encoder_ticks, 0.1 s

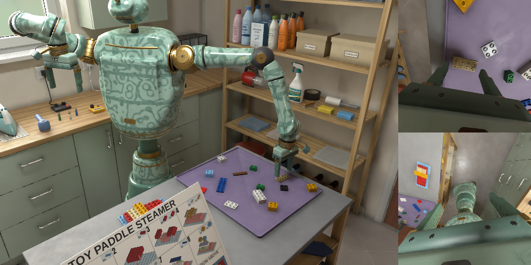R joints 126 25 -99 99 -96 111 -144, 403 -84 446, 0 0 -100, 0 -100 0, 110. L joints 32 101 -105 79 153 -29 4, 75 689 48, 1 0 -100, 85 -53 1, 71. Torso joints 449. Base. Camera 1313 772 838, -83 -31 -45, -35 94 -1
3478,2336,917,3175,957,3308,405,110,2413,3201,855,2944,3787,1715,2096,71,449,0,0,2048

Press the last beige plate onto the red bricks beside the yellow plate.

3478,2335,917,3175,957,3308,404,110,2426,3167,826,2914,3817,1725,2066,71,449,0,0,2048
